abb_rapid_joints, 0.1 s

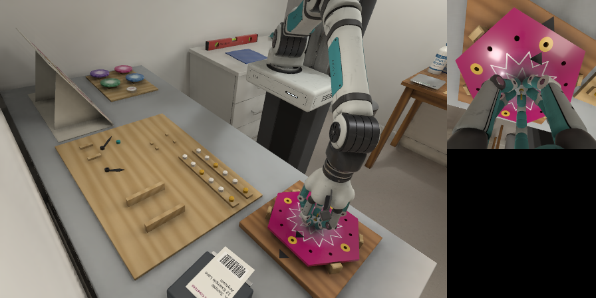R joints -48 49 74 0 56 168, 493 491 864, 0 0 -100, -50 -87 0, 18, tips 0 -17 147, 16 -5 146, 11 13 146, -10 14 146, -17 -5 146. Torso joints 642. Base. Camera 975 635 1378, -56 -57 -60, -75 65 8
MoveAbsJ [-48.5,49.3,74.4,0.2,56.0,168.1], vmax, fine, tool0;
g_MoveTo 17.5;
Set_thumb [0.0,-16.7,146.5];
Set_index [16.2,-5.2,146.4];
Set_middle [10.6,13.2,146.4];
Set_ring [-9.6,13.6,146.4];
Set_little [-16.8,-5.5,146.4];
Set_torso [642.2];
Set_base [0.0,0.0,0.0];

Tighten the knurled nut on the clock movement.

MoveAbsJ [-48.5,49.3,74.4,0.2,56.2,167.9], vmax, fine, tool0;
g_MoveTo 4.6;
Set_thumb [0.0,-17.7,146.5];
Set_index [17.2,-5.2,146.4];
Set_middle [10.6,14.2,146.4];
Set_ring [-9.6,14.6,146.4];
Set_little [-17.8,-5.5,146.4];
Set_base [-0.1,0.1,0.0];
